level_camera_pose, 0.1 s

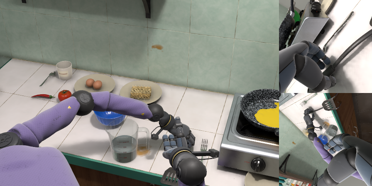R 75 793 936, -14 -35 92, -23 92 32, 83, tips 17 -11 104, 26 92 107, 7 92 107. L 145 1158 1279, 13 96 23, -97 7 23, 28, tips 17 -18 106, 26 -62 106, 7 -62 106. Camera 1181, -2 57 82, 100 3 0
R519698484486465592477592532083t500500500i500500500m500500500 L536789570513596523403507523028t500500500i500500500m500500500

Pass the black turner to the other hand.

L536791570513596523403507523029t500500499
